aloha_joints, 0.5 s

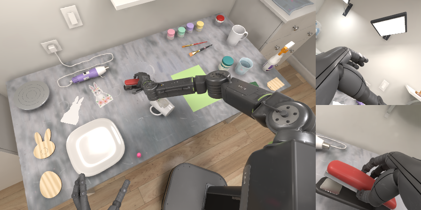R joints 36 43 -57 66 -5 -58 120, 608 -449 82, 42 -12 -90, 38 -88 30, 24, tips 14 20 104, 27 56 105, 4 58 105, -10 60 102, -22 59 92. L joints 17 30 -14 137 42 -41 80, 471 60 484, 23 -97 -8, -94 -20 -27, 81, tips 13 10 103, 18 -89 104, 3 -89 105, -11 -90 102, -24 -88 86. Torso joints 815. Camera 379 39 913, 8 -42 -90, -95 -31 6
[0.297, 0.518, -0.246, 2.386, 0.725, -0.710, 1.399, 1.00, 0.013, 0.010, 0.103, 0.018, -0.089, 0.104, 0.003, -0.089, 0.105, -0.011, -0.090, 0.102, -0.024, -0.088, 0.086, 0.636, 0.756, -1.002, 1.149, -0.088, -1.020, 2.093, 0.29, 0.014, 0.020, 0.104, 0.027, 0.056, 0.105, 0.004, 0.058, 0.105, -0.010, 0.060, 0.102, -0.022, 0.059, 0.092, 0.815]

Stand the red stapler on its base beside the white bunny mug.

[0.297, 0.518, -0.246, 2.387, 0.725, -0.710, 1.399, 1.00, 0.013, 0.010, 0.103, 0.018, -0.089, 0.104, 0.003, -0.089, 0.105, -0.011, -0.090, 0.102, -0.024, -0.088, 0.086, 0.636, 0.777, -0.992, 1.195, -0.070, -1.046, 2.073, 0.11, 0.018, 0.059, 0.085, 0.017, 0.031, 0.094, 0.003, 0.047, 0.101, -0.010, 0.053, 0.100, -0.021, 0.055, 0.091, 0.816]
